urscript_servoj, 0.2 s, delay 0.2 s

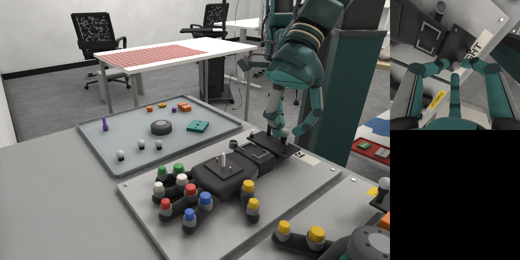R joints -97 8 117 -31 -97 -138, 93 362 87, 0 0 -100, -73 -69 0, 27, tips 0 -21 153, 19 11 152, -19 11 152. Torso joints 717. Base. Camera 211 845 332, 12 -88 -47, -99 -12 -3
servoj([-1.6936, 0.1350, 2.0403, -0.5492, -1.6936, -2.4099])
rq_move(208)
set_thumb([0.000, -0.021, 0.153])
set_index([0.019, 0.011, 0.152])
set_middle([-0.019, 0.011, 0.152])
set_torso([0.717])
set_base([0.000, 0.000, 0.0000])

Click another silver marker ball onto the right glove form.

servoj([-1.6566, 0.1586, 2.0812, -0.5400, -1.7369, -2.4631])
rq_move(206)
set_thumb([0.000, -0.022, 0.152])
set_index([0.020, 0.012, 0.152])
set_base([0.000, 0.000, 0.0003])
